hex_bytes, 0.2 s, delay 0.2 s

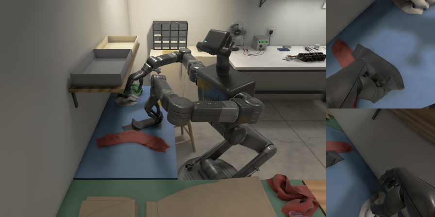R -192 622 1169, -29 94 -19, -77 -34 -53, 54, tips 15 12 125, 21 81 125, 4 81 125, -12 82 122, -28 83 109. L -40 680 975, 42 91 3, 90 -42 7, 2, tips 14 -33 125, 21 -51 126, 4 -51 126, -13 -48 122, -28 -49 110. Base. Camera 1538, 0 55 84, 100 0 0

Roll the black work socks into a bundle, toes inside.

8008008008008008006F380080080080080080080080080080080080080080080081079B807730873747FFF800800800800800800800800800800800800800800800800800800
